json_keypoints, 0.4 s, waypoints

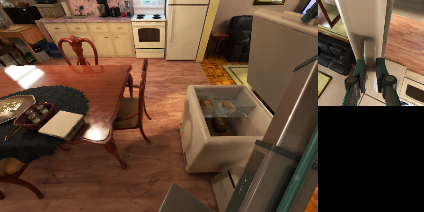R 893 -3 807, 65 -3 -76, -49 75 -44, 14. Base. Camera 22 212 907, 58 36 -73, 54 -84 0
{"arm": {"points": [815.9, 0.3, 898.4, 901.6, -15.5, 814.1, 885.1, 9.9, 799.3]}, "base": [0.0, 0.0, 0.000]}

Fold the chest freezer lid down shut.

{"arm": {"points": [748.8, 100.5, 825.9, 839.2, 78.1, 749.5, 830.3, 91.5, 737.7]}, "base": [0.0, -0.1, -0.001]}
